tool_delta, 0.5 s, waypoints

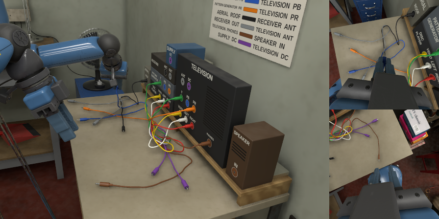R -206 329 554, 42 91 5, 12 0 -99, 27. L -170 391 1033, 3 84 55, 100 0 -5, 10. Base. Camera 1308, 2 43 90, 100 -5 0

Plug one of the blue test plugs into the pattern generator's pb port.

R500500500 L517554481453508567490 B500500500
